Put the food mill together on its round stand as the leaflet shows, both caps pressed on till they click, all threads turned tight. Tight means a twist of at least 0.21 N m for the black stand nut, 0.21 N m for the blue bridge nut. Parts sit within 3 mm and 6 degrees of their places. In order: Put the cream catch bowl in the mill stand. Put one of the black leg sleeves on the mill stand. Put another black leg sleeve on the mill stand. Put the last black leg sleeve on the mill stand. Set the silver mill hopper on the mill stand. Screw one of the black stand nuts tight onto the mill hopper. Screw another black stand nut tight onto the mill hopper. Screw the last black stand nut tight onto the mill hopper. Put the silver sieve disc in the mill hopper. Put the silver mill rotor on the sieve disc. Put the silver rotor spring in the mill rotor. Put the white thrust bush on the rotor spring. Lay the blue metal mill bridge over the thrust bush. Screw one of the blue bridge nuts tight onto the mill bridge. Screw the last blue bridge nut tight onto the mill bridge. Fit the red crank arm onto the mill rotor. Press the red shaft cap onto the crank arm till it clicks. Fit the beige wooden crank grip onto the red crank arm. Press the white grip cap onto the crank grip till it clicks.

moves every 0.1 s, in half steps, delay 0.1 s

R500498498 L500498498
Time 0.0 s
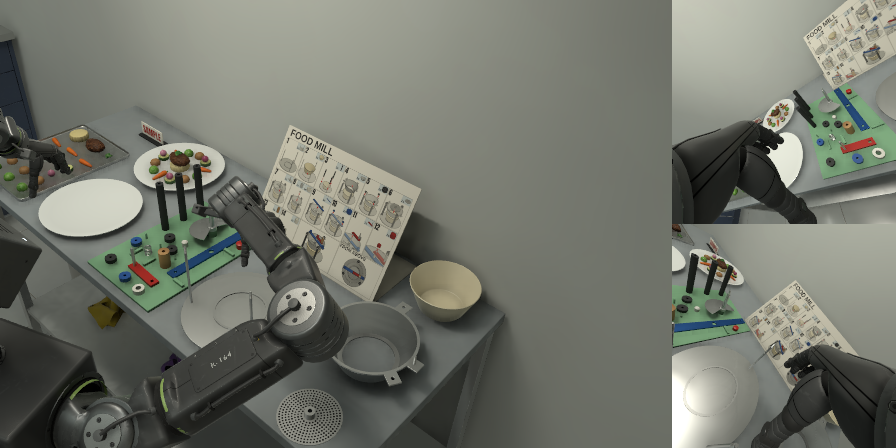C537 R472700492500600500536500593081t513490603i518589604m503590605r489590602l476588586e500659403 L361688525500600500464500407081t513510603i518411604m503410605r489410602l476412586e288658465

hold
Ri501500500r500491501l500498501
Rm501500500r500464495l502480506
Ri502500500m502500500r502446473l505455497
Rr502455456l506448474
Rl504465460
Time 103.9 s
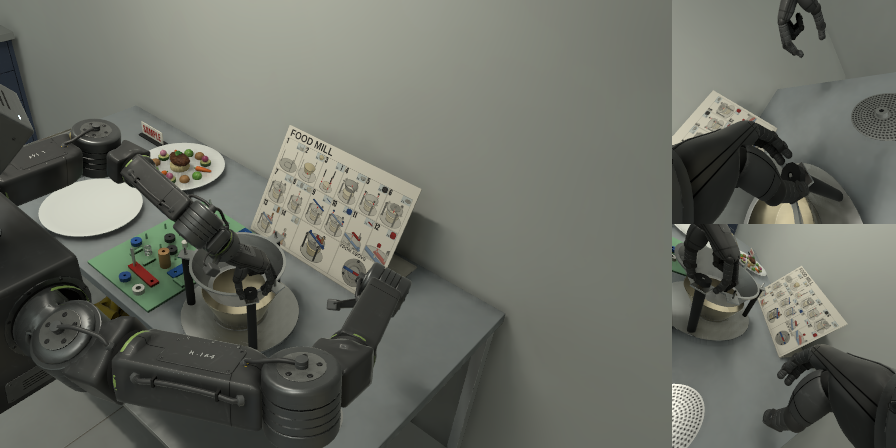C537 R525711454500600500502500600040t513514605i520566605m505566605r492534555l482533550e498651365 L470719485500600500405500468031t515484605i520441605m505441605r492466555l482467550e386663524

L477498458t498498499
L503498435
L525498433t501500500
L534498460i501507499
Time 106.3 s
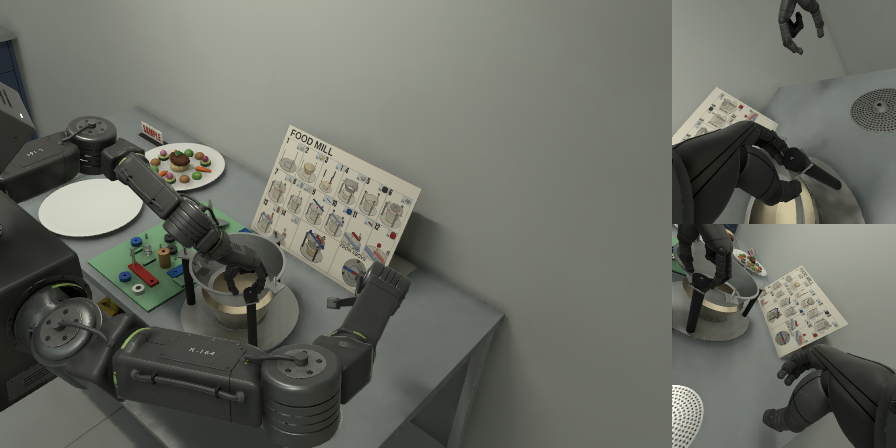C537 R526711455500600500502500600040t513514605i520566605m505566605r492534555l482533550e498651365 L467720481500600500405500467031t512480605i520436606m505438606r492466555l482467550e389665522

L532498494e524494483
L512498539
L491498565
L469500562i500499500
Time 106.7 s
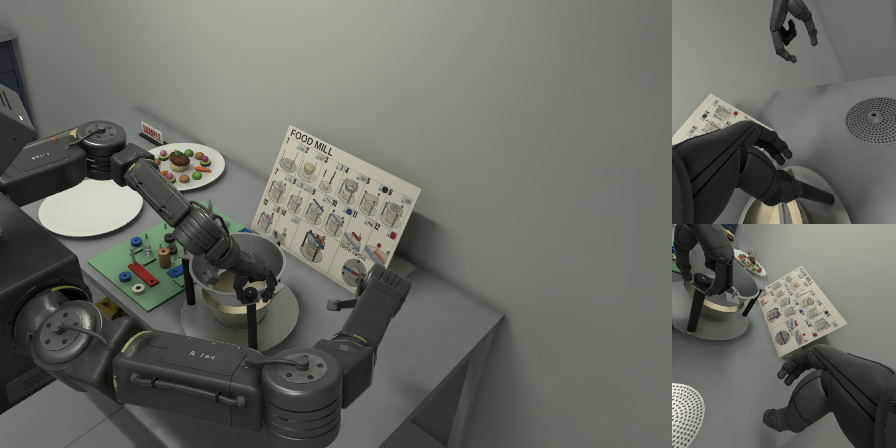C537 R526711454500600500502500600040t513514605i520566605m505566605r492534555l482533550e498651365 L472720479500600500405500468029t515482605i520441605m505441605r492466555l482467550e390664521

L457500545t495497500
L464500524t495494499
Lt498497500
Lt500499500
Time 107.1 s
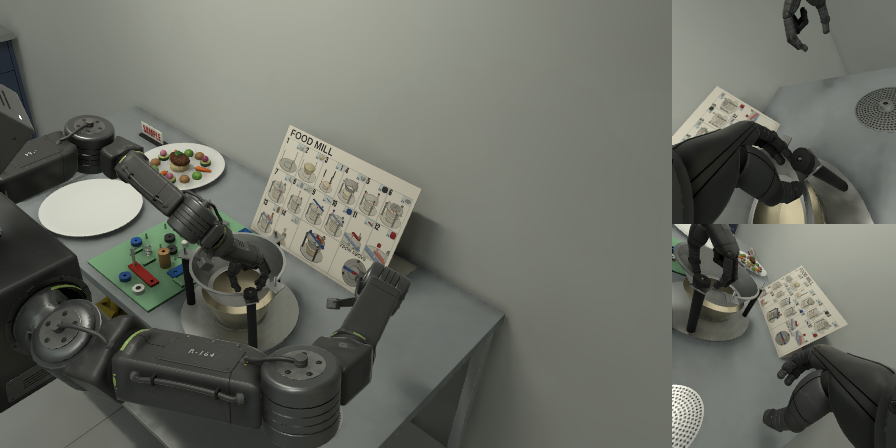C537 R526711455500600500502500600040t513514605i520566605m505566605r492534555l482533550e498651365 L467720487500600500405500468028t512481604i520440605m505441605r492466555l482467550e384664525

hold
hold
hold
L495498476
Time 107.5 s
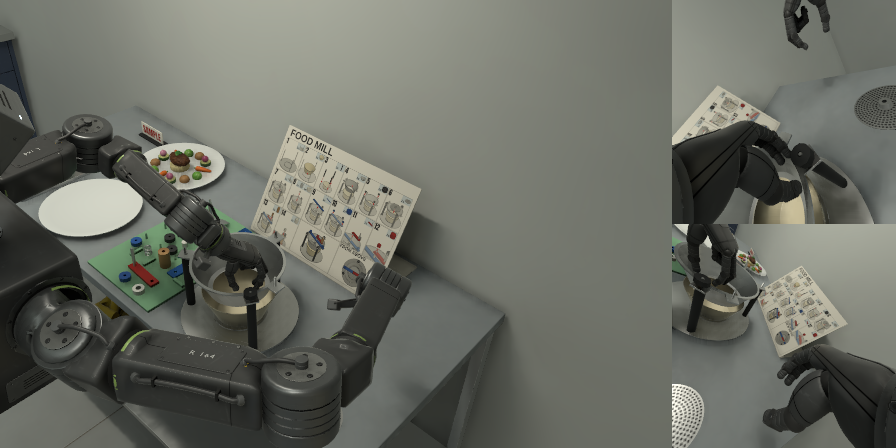C537 R526711454500600500502500600040t513514605i520566605m505566605r492534555l482533550e498651365 L466720486500600500405500468028t512481605i520440605m505441605r492466555l482467550e384664525

L496498450
L510500432
L527500433
L536500460i501507500e545498469
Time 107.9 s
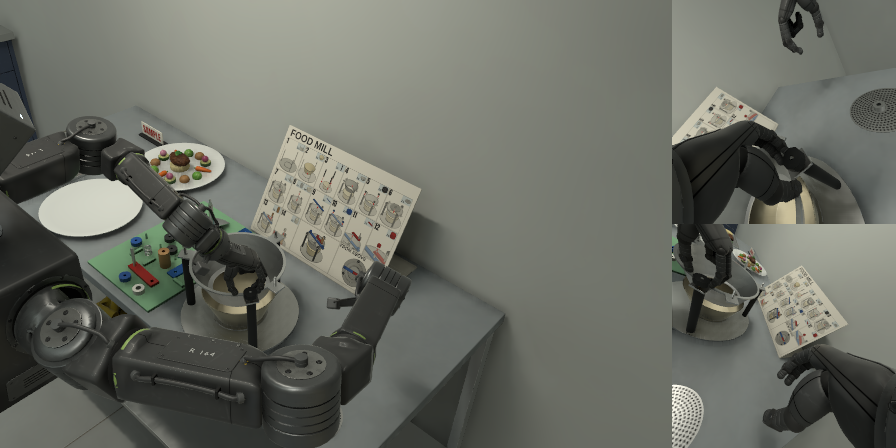C537 R526711455500600500502500600040t513514605i520566605m505566605r492534555l482533550e498651365 L467720481500600500405500467031t512481605i520436605m505438606r492466555l482467550e390665521

L532498494e526498481
L512496539i500501500e491494507
L489498566
L469500562
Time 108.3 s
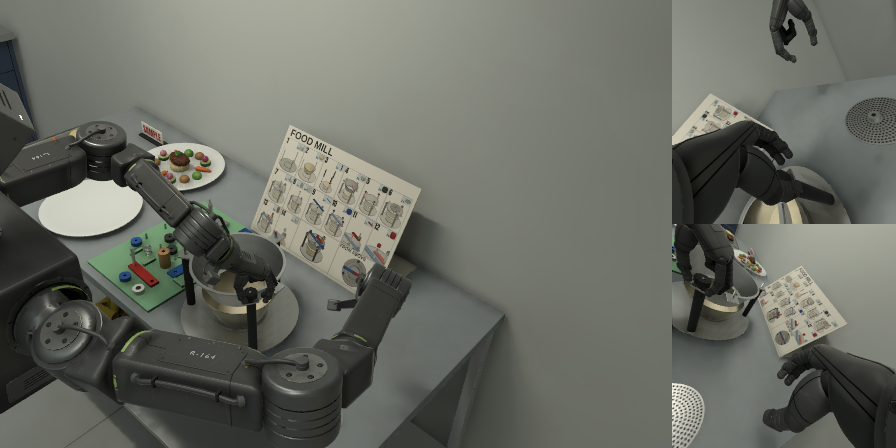C537 R526711454500600500502500600040t513514605i520566605m505566605r492534555l482533550e498650365 L472720478499600501405500468028t512481605i520441605m505440605r492466555l482467550e392664520

L457500543
L464500500t495494499
L479500458t498498499
L505498433t500499500
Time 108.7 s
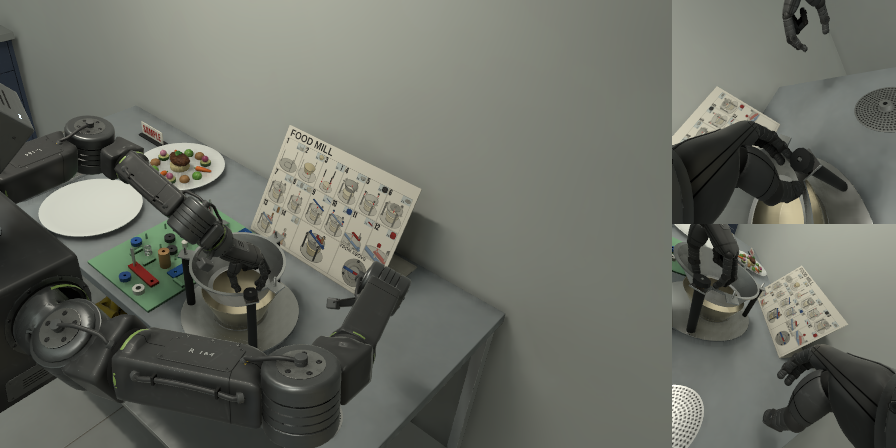C537 R526711455500600500502500600040t513514605i520566605m505566605r492534555l482533550e498651365 L467720485500600500405500468028t512481605i520441605m505441605r492466555l482467550e386664524

L524498431t500501500e556502461
L534498460i500506499
L532498496
L513498541
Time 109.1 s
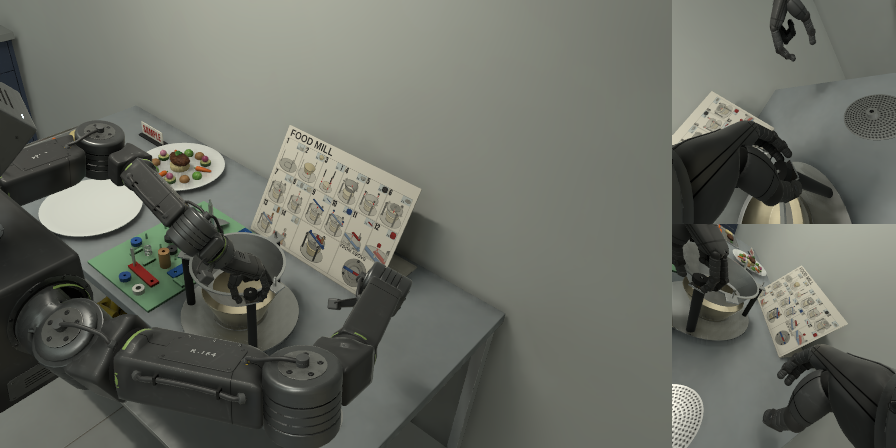C537 R526711454500600500502500600040t513514605i520566605m505566605r492534555l482533550e498651365 L471720476499600500405500468029t512481604i520440605m505440605r492466555l482467550e392664519

L491500565
L469500562
L456500541i500499501
L464500498t496494499
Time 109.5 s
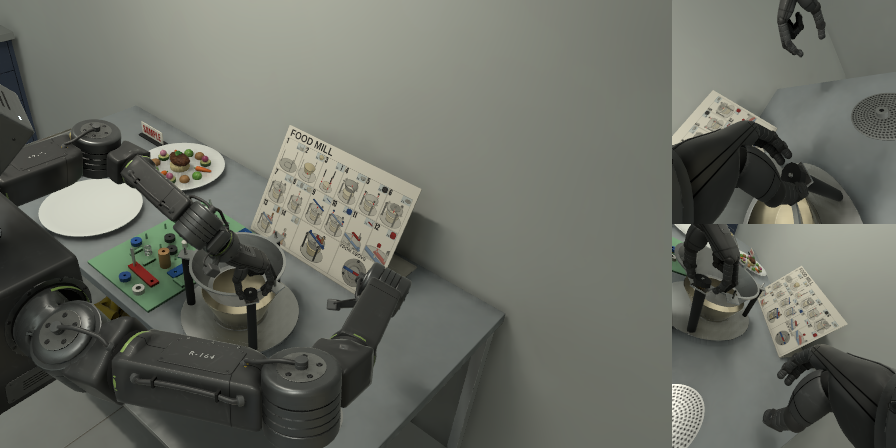C537 R525711454500600500502500600040t513514605i520566605m505566605r492534555l482533550e498651365 L470720485500600500405500468031t514484605i520441605m505441605r492466555l482467550e386665524

L477500458e511500493
L505498435t500499500e541498473
L525498433i501502499
L534498460i501507499
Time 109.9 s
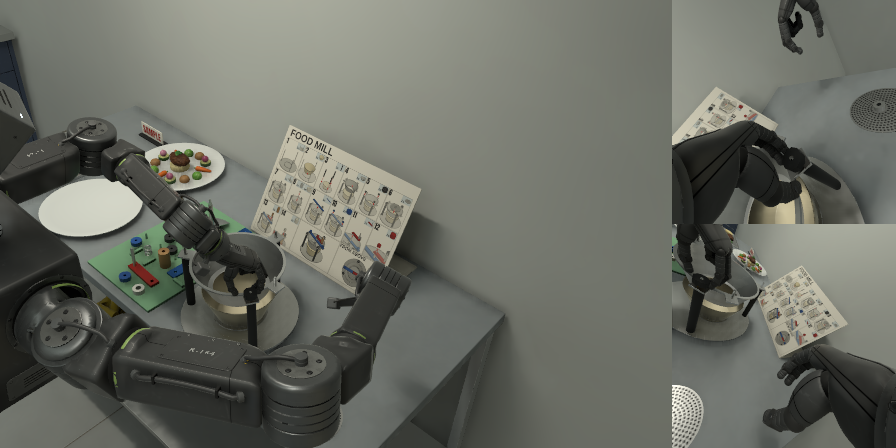C537 R526711455500600500502500600040t513514605i520566605m505566605r492534555l482533550e498651365 L468720480500600500405500467032t512481604i519436606m505438606r492466555l482467550e390664521

L532498496
L513498541i500501500
L491498565
L469500562i500499500
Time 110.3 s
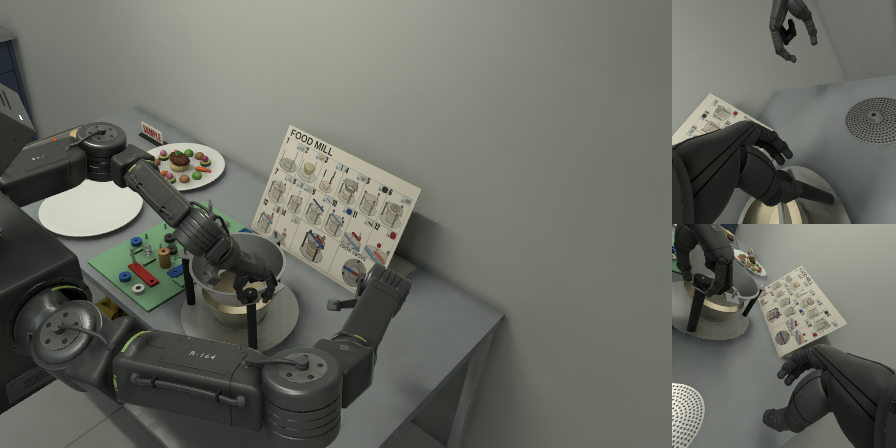C537 R526711454500600500502500600040t513514605i520566605m505566605r492534555l482533550e498651365 L472720479499600500405500468029t515482605i520441605m505441605r492466555l482467550e390665521

L456500541
L464500498t495494499e481496512
L477500458t499498500e509496495
L505498435
